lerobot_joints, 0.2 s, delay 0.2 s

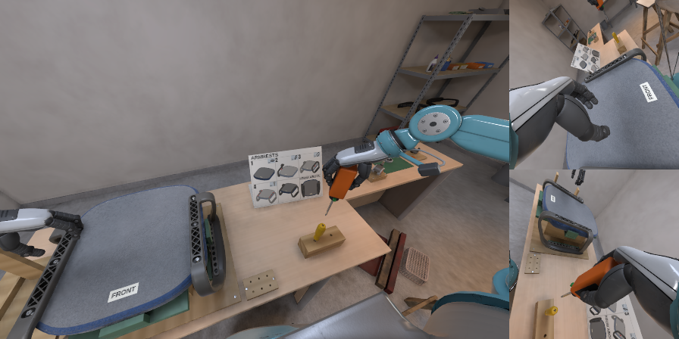R joints 57 97 -55 122 111 -55 -29, 347 -357 442, 0 0 -100, 64 77 0, 36, tips 15 22 124, 20 73 125, 4 73 125. L joints 70 77 -72 94 116 -65 -58, 424 370 386, 0 0 -100, -39 92 0, 50, tips 15 -14 124, 21 -79 125, 4 -79 125. Torso joints 495. Base. Head -17 41. Camera 102 -27 787, 72 -22 -66, -30 -95 0
{"right_j1.pos": 57.2, "right_j2.pos": 96.6, "right_j3.pos": -55.4, "right_j4.pos": 121.8, "right_j5.pos": 110.6, "right_j6.pos": -55.1, "right_j7.pos": -29.5, "right_grip.pos": 37, "right_thumb_x.pos": 15.1, "right_thumb_y.pos": 22.2, "right_thumb_z.pos": 124.0, "right_index_x.pos": 20.4, "right_index_y.pos": 72.9, "right_index_z.pos": 124.9, "right_middle_x.pos": 4.0, "right_middle_y.pos": 73.4, "right_middle_z.pos": 124.7, "left_j1.pos": 70.3, "left_j2.pos": 76.5, "left_j3.pos": -72.4, "left_j4.pos": 94.1, "left_j5.pos": 115.5, "left_j6.pos": -64.8, "left_j7.pos": -57.6, "left_grip.pos": 52, "left_thumb_x.pos": 15.0, "left_thumb_y.pos": -14.4, "left_thumb_z.pos": 123.9, "left_index_x.pos": 20.8, "left_index_y.pos": -79.0, "left_index_z.pos": 125.1, "left_middle_x.pos": 3.8, "left_middle_y.pos": -79.4, "left_middle_z.pos": 125.1, "t1.pos": 494.5, "forward.pos": 0.0, "left.pos": 0.0, "turn_left.pos": 0.0, "pan.pos": -17.3, "tilt.pos": 41.3}

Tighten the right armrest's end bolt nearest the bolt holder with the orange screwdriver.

{"right_j1.pos": 57.2, "right_j2.pos": 96.6, "right_j3.pos": -55.2, "right_j4.pos": 122.1, "right_j5.pos": 110.3, "right_j6.pos": -55.1, "right_j7.pos": -29.0, "right_grip.pos": 22, "right_thumb_x.pos": 18.1, "right_thumb_y.pos": 53.6, "right_thumb_z.pos": 113.7, "right_index_x.pos": 20.0, "right_index_y.pos": 51.7, "right_index_z.pos": 119.0, "right_middle_x.pos": 4.9, "right_middle_y.pos": 62.4, "right_middle_z.pos": 121.5, "left_j1.pos": 70.2, "left_j2.pos": 76.6, "left_j3.pos": -72.4, "left_j4.pos": 94.0, "left_j5.pos": 115.7, "left_j6.pos": -64.8, "left_j7.pos": -57.8, "left_grip.pos": 52, "left_thumb_x.pos": 14.8, "left_thumb_y.pos": -14.5, "left_thumb_z.pos": 123.9, "left_index_x.pos": 20.8, "left_index_y.pos": -78.9, "left_index_z.pos": 125.1, "left_middle_x.pos": 3.9, "left_middle_y.pos": -79.2, "left_middle_z.pos": 125.1, "t1.pos": 494.6, "forward.pos": -0.1, "left.pos": 113.2, "turn_left.pos": 0.2, "pan.pos": -17.4, "tilt.pos": 41.3}
